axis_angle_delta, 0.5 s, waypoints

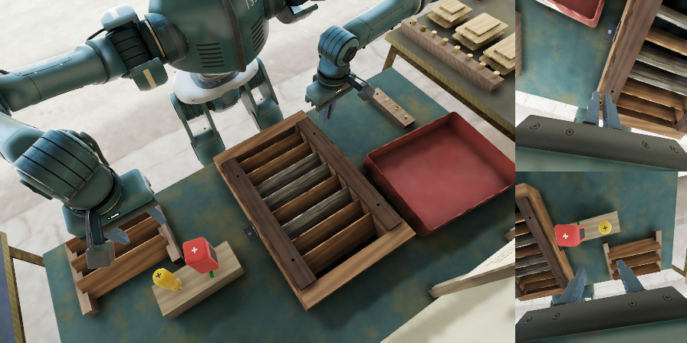R 445 -354 276, 0 0 -100, -1 -100 0, 56. L 343 128 134, 0 0 -100, 9 -100 0, 8. Base. Camera 708 -236 743, -46 19 -87, 51 86 -8

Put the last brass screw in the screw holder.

right position: 0.0 0.0 0.0
left position: -2.8 16.5 -1.6; rotation: 0.93 0.32 -0.19 0.3; gripper: 0.0
base: 0.0 0.0 0.0
